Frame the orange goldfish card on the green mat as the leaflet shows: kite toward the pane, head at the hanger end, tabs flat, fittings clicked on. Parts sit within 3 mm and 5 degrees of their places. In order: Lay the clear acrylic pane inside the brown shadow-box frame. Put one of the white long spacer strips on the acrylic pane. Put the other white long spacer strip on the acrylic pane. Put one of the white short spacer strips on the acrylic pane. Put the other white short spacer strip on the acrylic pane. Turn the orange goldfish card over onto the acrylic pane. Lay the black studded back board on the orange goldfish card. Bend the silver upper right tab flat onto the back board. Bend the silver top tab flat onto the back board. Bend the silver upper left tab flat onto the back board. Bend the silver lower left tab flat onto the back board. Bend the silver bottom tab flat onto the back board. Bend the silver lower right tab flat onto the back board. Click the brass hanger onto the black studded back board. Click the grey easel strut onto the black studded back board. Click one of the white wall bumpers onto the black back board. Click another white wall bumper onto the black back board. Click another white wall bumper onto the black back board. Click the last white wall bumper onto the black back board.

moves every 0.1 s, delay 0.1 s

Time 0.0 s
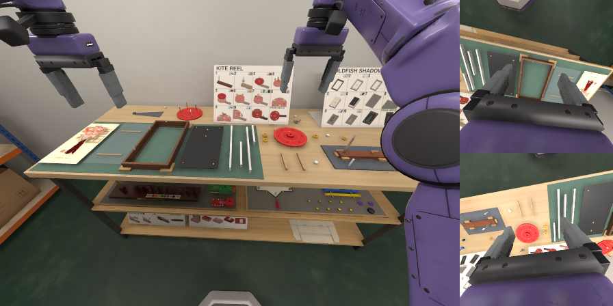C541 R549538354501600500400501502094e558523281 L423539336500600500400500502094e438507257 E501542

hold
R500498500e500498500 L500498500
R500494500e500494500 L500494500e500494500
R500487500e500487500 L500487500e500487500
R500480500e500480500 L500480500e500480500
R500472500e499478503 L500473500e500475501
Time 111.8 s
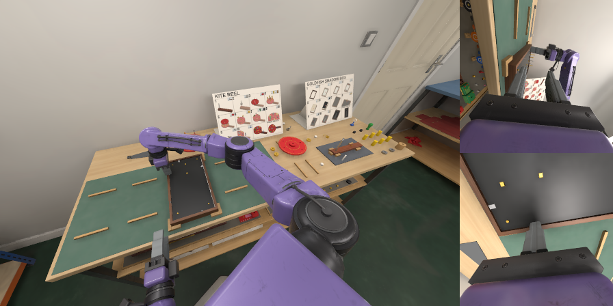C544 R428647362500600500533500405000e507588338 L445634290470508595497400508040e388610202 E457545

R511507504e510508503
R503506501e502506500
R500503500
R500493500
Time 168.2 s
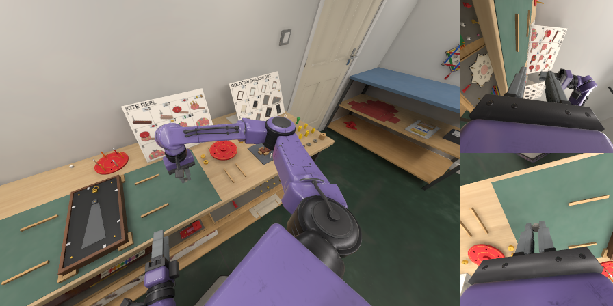C544 R452628338501600500415501448014e535576347 L445634290470508595497400508040e388610202 E457545

R434498451500480501500e431502479
R436497452500480501500e432502473
R445498459500483501500e444501473
R457498468500486501500e459503476
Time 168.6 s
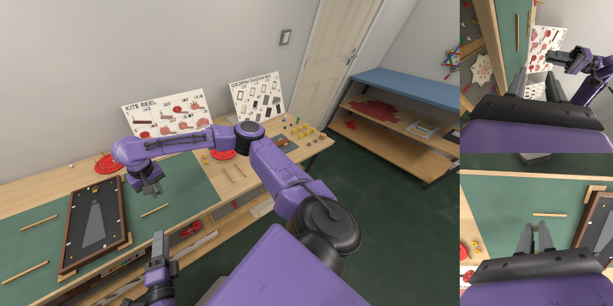C544 R430628322501600500430501429014e511577341 L445634290470508595497400508040e388610202 E457545

R474499481e477501485
Re490501493
R497500499500499501500
hold
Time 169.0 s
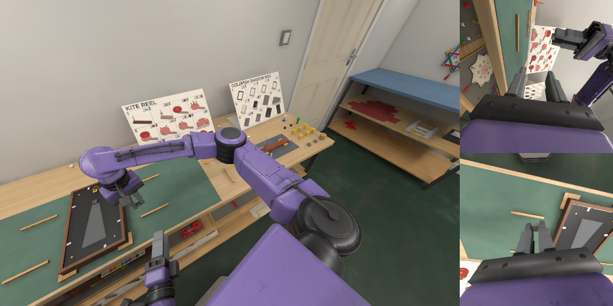C544 R419627313501600500439500421014e500577335 L445634290470508595497400508040e388610202 E457545

hold
hold
B501500504
B505500515
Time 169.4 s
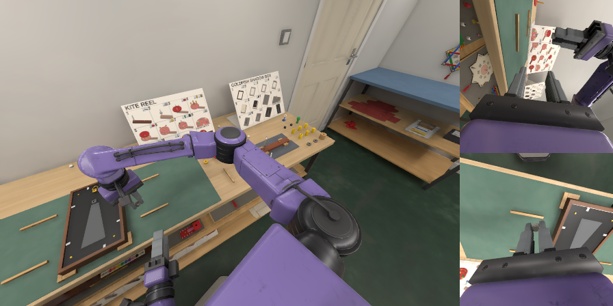C544 R419627313500600500439500420014e500576335 L445633290470508595497400508040e388610202 E457545

B510500531
R498501500 B515501546
L497501500 B519501558
R498501499 L498500499 B522501566
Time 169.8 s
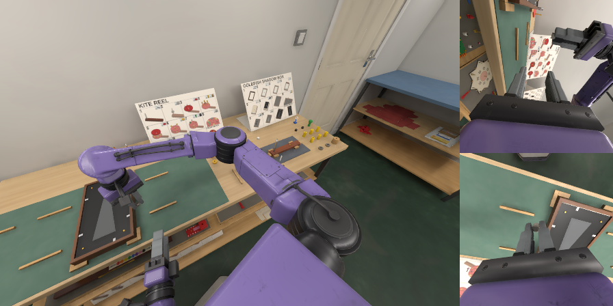C544 R418626313500600500439500421014e499576334 L444633290470508595497400508040e387610202 E457545

R499500499 B524501569
B523501570
B521501566
B519501558
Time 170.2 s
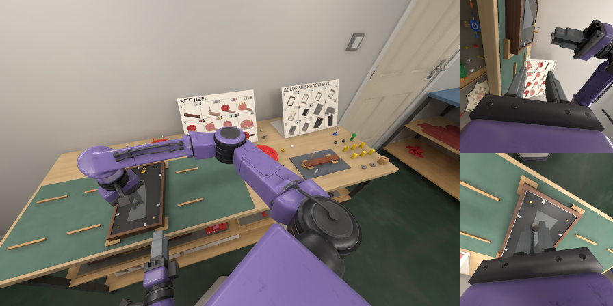C544 R418627313500600500439500421014e496576335 L444633290470508595497400508040e387610200 E457545

B515501546
B510500531
R502499501 B504500514
R503499501 L503499500
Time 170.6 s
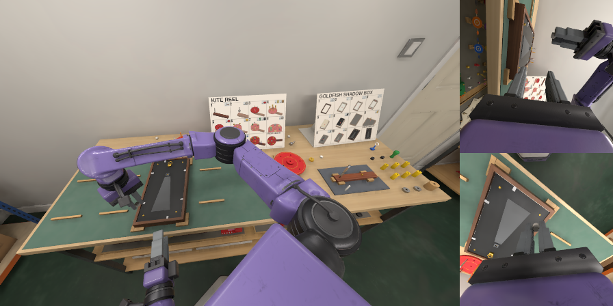C545 R419627313501600500439500421014e500576334 L445634290470508595497400508040e388610202 E457545

hold
L501500501
hold
hold
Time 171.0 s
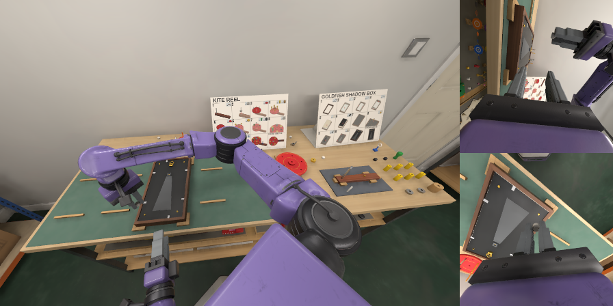C544 R419627313500600500439500421014e500576335 L445633290470508595497400508040e387610202 E457545

hold
hold
R497510498
R494520497500499500500
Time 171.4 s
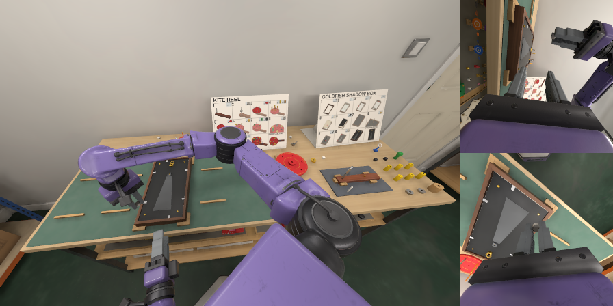C544 R419627313500600500439500421014e500576335 L445633290470508595497400508040e388610202 E457545

R494530497
R497532499e500519498
R499524499e501516499
hold
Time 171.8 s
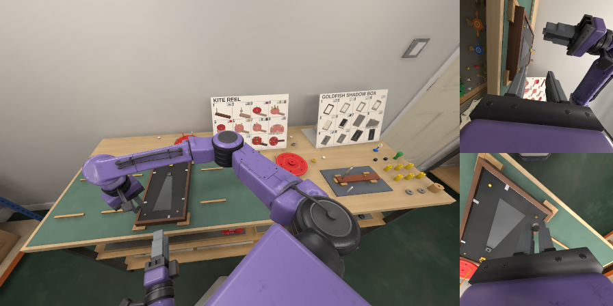C544 R417635313501600500440500420014e499580333 L445634290470508595497400508040e388610202 E457545

hold
hold
hold
hold
hold
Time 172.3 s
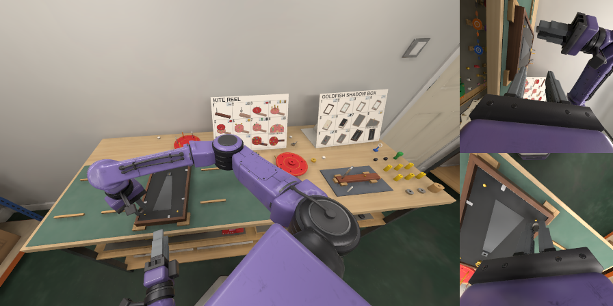C544 R417638312500600500440500420014e499583333 L445633290470508595497400508040e388610202 E457545

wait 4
R500508501
R500515501
R500521501
R500520501
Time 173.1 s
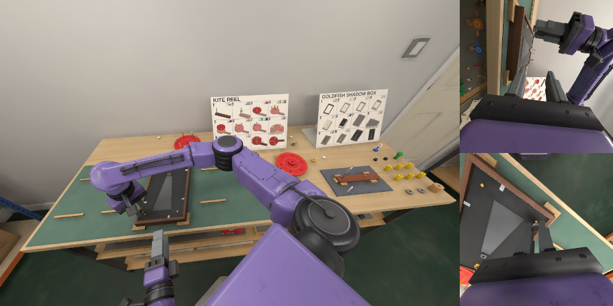C544 R417640313500600500440500420014e498583333 L445633290470508595497400508040e388610202 E457545

R501516500e501511499
R501512500
R500508500
R500507500
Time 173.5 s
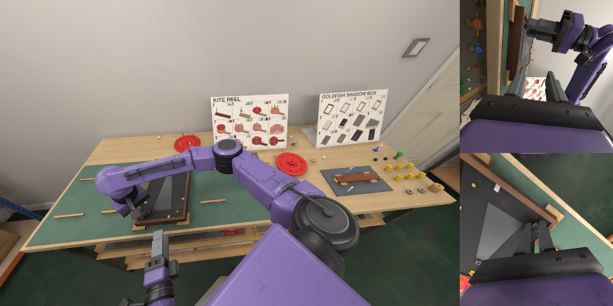C544 R417646313500600500440500420014e499587333 L445633290470508595497400508040e388610202 E457545

R500505500
hold
hold
R500501500
R500500500500501500514
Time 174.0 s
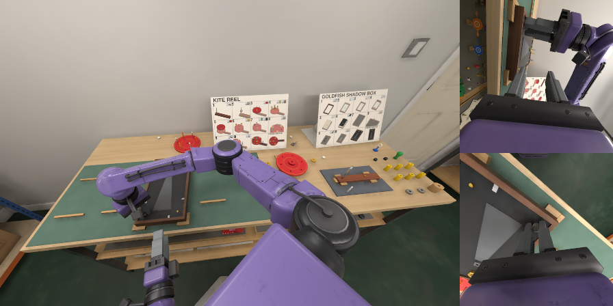C544 R417647313500600500440500420014e498587333 L445633291470508595497400508040e388610202 E457545

R500500500500500500509
hold
R501499500500500500500
R501497500
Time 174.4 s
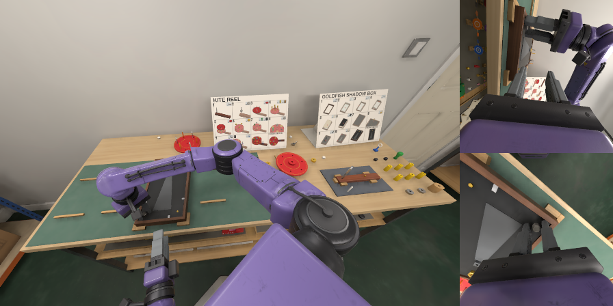C544 R417647313500600500440500420023e499587333 L445633290470508595497400508040e388610202 E457545

R500485500
R501471501e501485503
R509458506500503500500e509479509
R520454513500506500540e521476516
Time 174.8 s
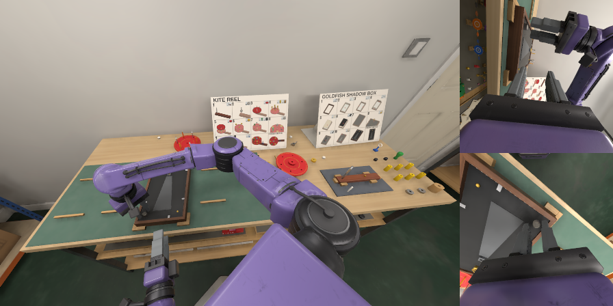C544 R417641313500600500440500420023e499585333 L445633290470508595497400508040e388610202 E457545

R539465525500511500540e539479525
R555480535500515500540e554485529
R566493543500518499511e567492529
R570498545499519499500e572496524
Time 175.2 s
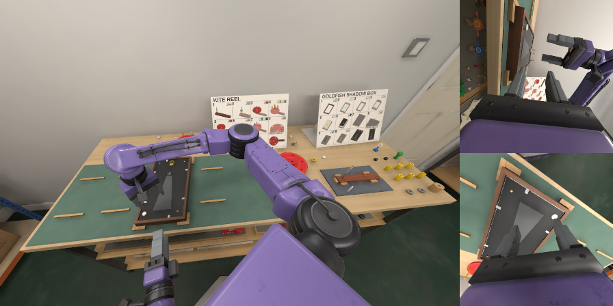C544 R430630322499600500430500429070e510578340 L445633290470508595497400508040e388610202 E457545

R571500545499520499500e574497518
R571500545500520499500e575499510
R571500545500520499500e574498504
R571500545500520499500e573497498
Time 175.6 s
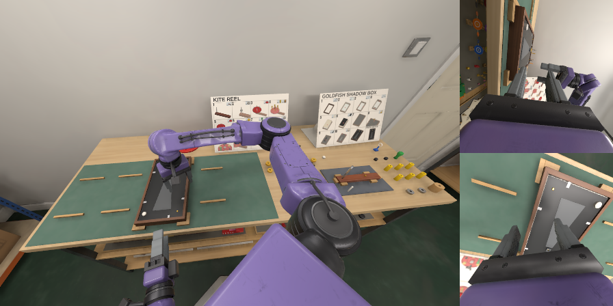C544 R454630337499600500415499447070e535577347 L445633290470508595497400508040e388610202 E457545

R572501545499520499500e571497491
R571501545500520499500e567499486
R571500545500520499500e563499482
R571501545500520499500e558499478
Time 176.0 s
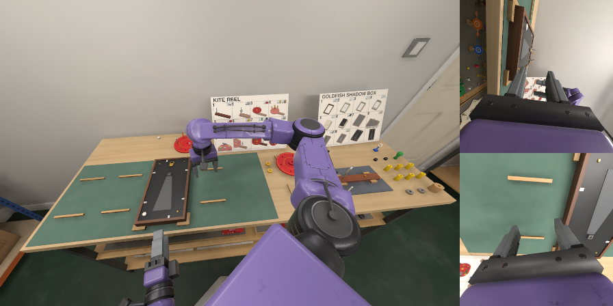C544 R475630350499600500406499465070e559576345 L445633290470508595497400508040e388610202 E457545

R571500545500520499500e553499476
R572501545500520499500
R573500543500520499500
R575500540500520499500
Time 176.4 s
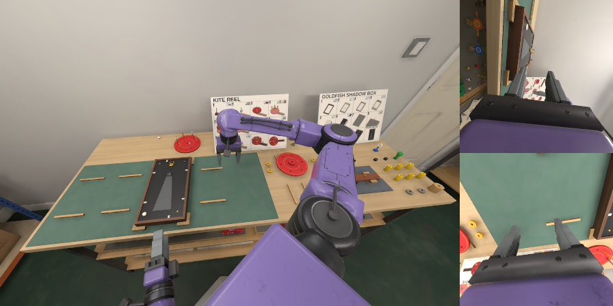C544 R498630365499600500401499487070e578576337 L445633290470508595497400508040e388610202 E457545

R577500533500520499500
R579500527500520499500
R580500520500520499500
R581500516500520499500e533498463
